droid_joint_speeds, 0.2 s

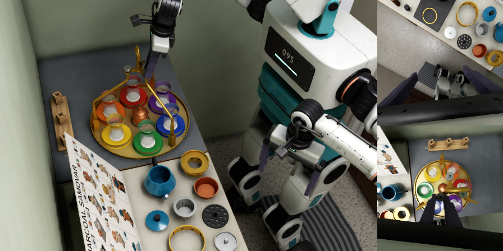R joints 119 60 -106 118 94 -90 84, 439 -289 274, 21 -11 -97, -46 -89 0, 21. L joints 106 66 -87 136 107 -97 97, 300 240 258, 0 0 -100, 43 -90 0, 128. Torso joints 387. Base. Camera 957 722 1352, -36 -53 -76, -86 51 5

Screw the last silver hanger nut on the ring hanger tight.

[-0.09, -0.50, -0.02, -0.40, 0.17, -0.36, 2.19, 1.00, 0.00, 0.00, 0.00, 0.01, 0.00, 0.00, 0.00, 0.00, 0.002, 0.000, 0.000, 0.00]
